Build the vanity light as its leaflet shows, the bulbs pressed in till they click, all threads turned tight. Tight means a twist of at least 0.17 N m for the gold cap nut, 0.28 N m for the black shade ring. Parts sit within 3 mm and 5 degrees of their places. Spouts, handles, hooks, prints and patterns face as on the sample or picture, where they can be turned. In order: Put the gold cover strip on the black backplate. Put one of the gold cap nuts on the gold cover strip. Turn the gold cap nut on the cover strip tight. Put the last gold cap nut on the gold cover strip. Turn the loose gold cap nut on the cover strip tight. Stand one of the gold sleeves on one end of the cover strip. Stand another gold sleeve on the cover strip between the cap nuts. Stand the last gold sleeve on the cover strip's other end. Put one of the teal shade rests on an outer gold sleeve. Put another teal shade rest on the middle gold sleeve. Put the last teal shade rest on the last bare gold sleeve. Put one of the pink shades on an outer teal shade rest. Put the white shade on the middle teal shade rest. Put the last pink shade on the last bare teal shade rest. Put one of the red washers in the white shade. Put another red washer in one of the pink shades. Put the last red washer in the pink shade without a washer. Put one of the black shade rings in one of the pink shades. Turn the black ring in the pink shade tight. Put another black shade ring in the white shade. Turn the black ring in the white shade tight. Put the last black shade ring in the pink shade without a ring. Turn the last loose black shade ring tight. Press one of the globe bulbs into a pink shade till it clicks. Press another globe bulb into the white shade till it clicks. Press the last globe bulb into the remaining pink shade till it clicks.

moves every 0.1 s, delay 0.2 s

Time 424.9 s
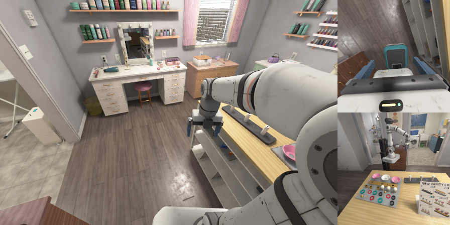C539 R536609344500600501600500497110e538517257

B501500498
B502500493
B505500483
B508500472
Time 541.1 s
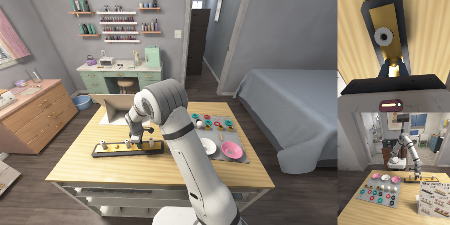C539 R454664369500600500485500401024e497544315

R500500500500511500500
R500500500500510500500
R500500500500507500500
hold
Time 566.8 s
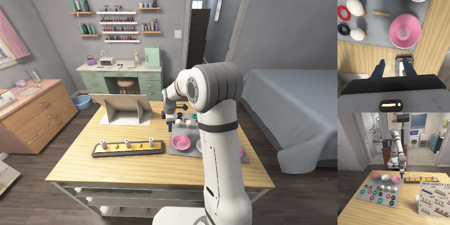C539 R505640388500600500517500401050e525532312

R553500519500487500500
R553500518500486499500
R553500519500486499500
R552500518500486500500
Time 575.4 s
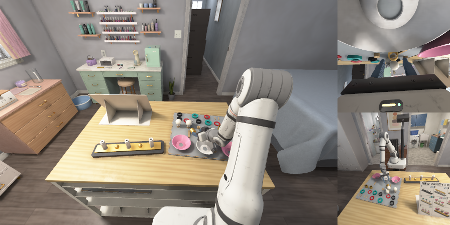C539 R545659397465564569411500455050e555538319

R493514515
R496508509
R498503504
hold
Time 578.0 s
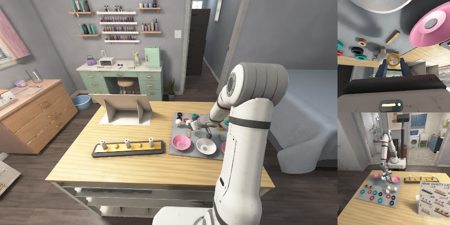C539 R529648400459577549424500435035e546532313

R455496484490473488500
R453498483491473487500
R453499484493473487500
R453499485494473486500
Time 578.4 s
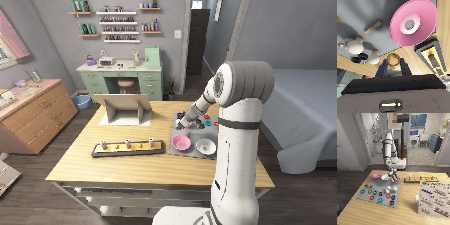C539 R512646395459588524450501413035e539531313

R454499485496473485500
R453498486498473485500
R454498486499473485500
R454498487500473485500
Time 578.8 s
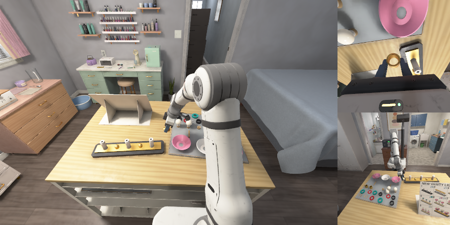C539 R492646388474596504488501401035e527533314

R454498489502473485500
R454497490503473486500
R453497490505473486500
R453497490507473486500
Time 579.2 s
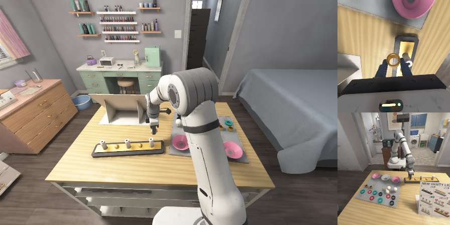C539 R470645382499600500532500405035e509537314

R453496491508473487500
R453496492509473488500
R451497493510473489500
R450497492511473490500
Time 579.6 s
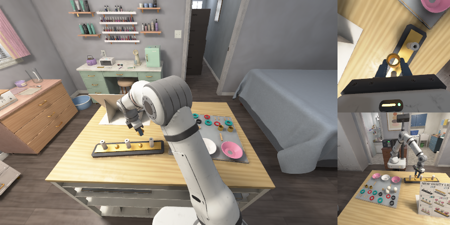C539 R452644379514598512563500422035e498540311

R450496493512473492500
R450495493513473493500
R449495493514473494500
R447495493515473495500
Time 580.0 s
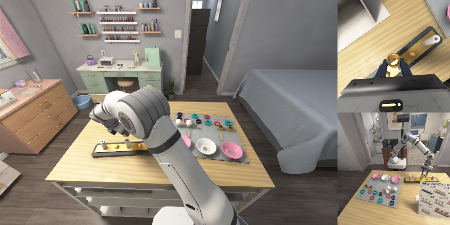C539 R428642375518591538590500457035e483545303

R448495493515473497500
R453496493514476499500
R461497493511480500500
R474498496507487500500
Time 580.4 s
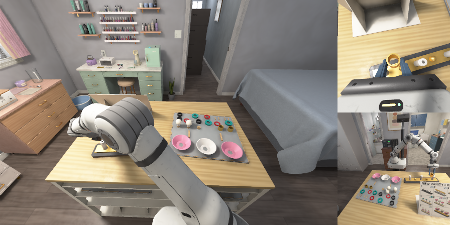C539 R407640372504579561600500494035e475548297

R486498498504493500500
hold
hold
hold
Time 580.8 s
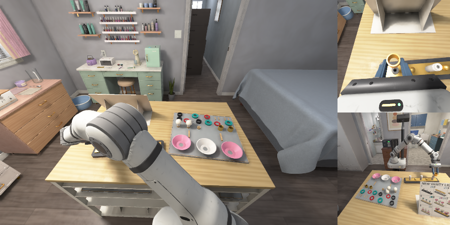C539 R399639371496574567600500507035e473549295

hold
R501503492
R502507485
R502513485
R501517491
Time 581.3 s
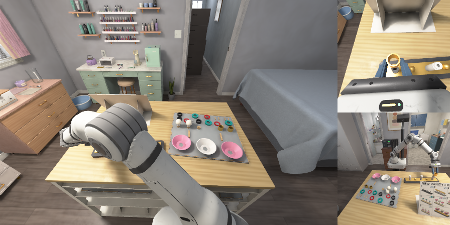C539 R400640368496574567600500507035e473549295

R501520497
R501520499
R501524500
R500527500
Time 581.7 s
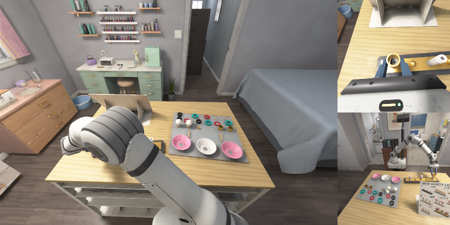C539 R400649365496574567600500506035e471551294

R500527500
R500523500
R500516499
R500509500
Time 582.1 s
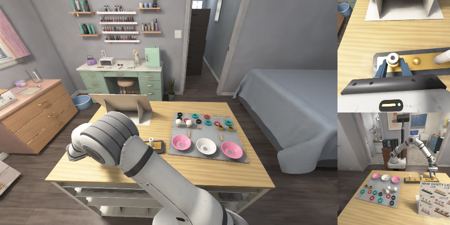C539 R400660365496574567600500506035e467556296

hold
hold
R500502500500500500512
hold
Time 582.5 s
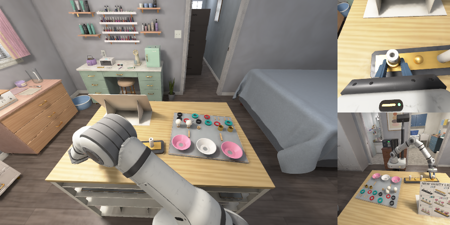C539 R400662365496574567600500507035e466558296

hold
hold
R501497500
R500487500
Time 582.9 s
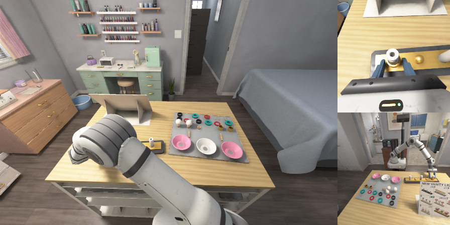C539 R400662365496574567600500507047e466558296

R500475500
R500466500
R500463500
R502468501
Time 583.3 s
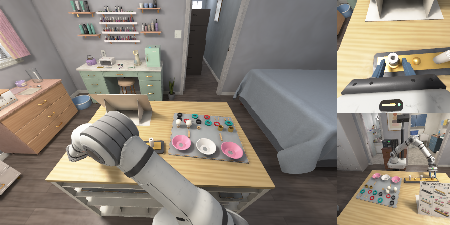C539 R400655365495574567600500507047e468555295

R507477502499499500500
R523487505497499499500
R539493509496499499504
R550497512495499500500
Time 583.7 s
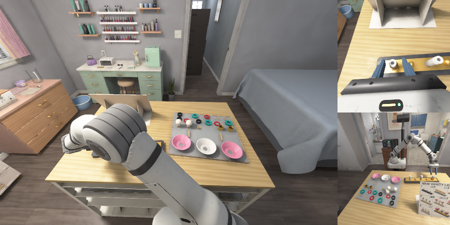C539 R402643366495575566600500508047e473548293

R554499513494498500500
R555500513493498499500
R555501512494498499500
R555501512494499499500
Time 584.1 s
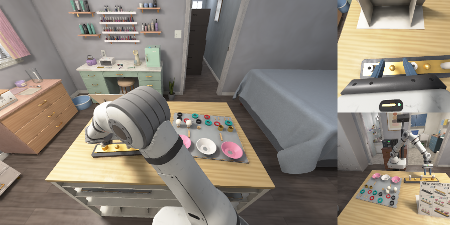C539 R423642371494580560599500510051e486539295

R555500513494499499500
R555500513494498499500
R555501513494498499500
R555501513494499499500
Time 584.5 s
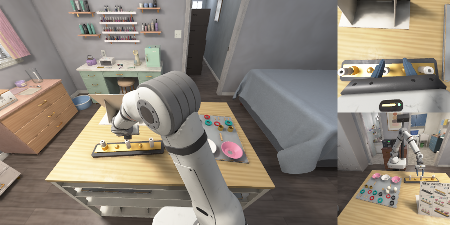C539 R447643377493585553599500512051e499532298

R555500513494499499500
R555500513494498499500
R555500513494498499500
R555500513495498498500
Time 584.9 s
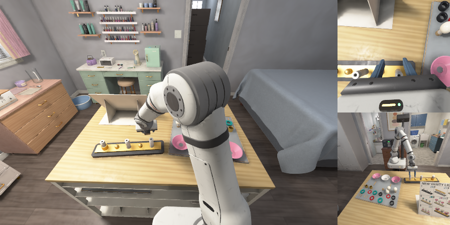C539 R473643383493590544599501515051e514528300

R555500512495498498500
R555501512494498498500
R555501513494498499500
R555501513494498499500
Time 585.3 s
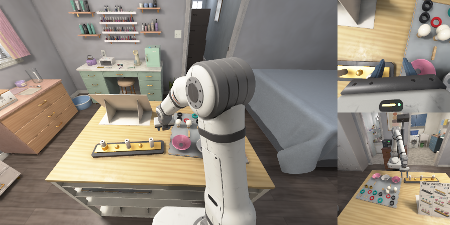C539 R496643389493593536598500518051e524527303

R555500513494498498500
R555500513494498498500
R555500513495498498500
R556500513495498498500
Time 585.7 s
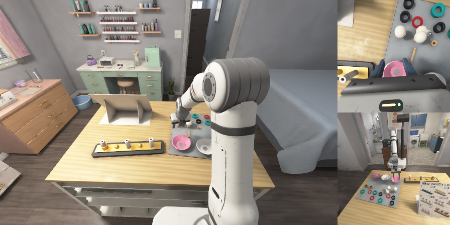C539 R517644394493596529598500521051e531528306

R555500513494499498500
R555500513494499498500
R555501513494498498500
R555501512495498498500
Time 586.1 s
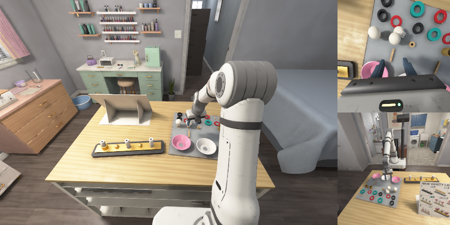C539 R543644400495598519597500523051e542532314

R555501513495498498500
R555503513494498498500
R555508513494498498500
R553514512494499498500
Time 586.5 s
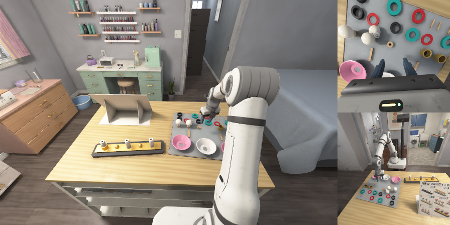C539 R564644405496599512596500526051e550536319

R550518511495499498500
R543521509495498498500
R535521508496499498500
R522515505498499499500
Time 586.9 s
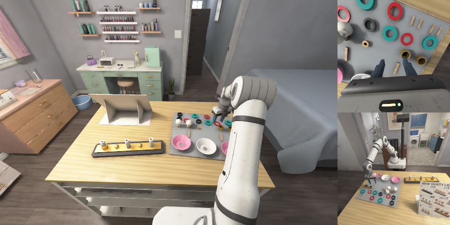C539 R586650410499600503596500528051e560547329

R511508502
R503502501500500499500
hold
R500500500
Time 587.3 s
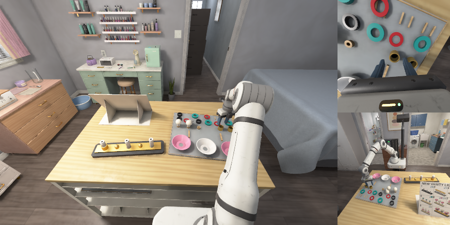C539 R594656412499600500595500530051e566555334

hold
hold
hold
R500510500
R501520499
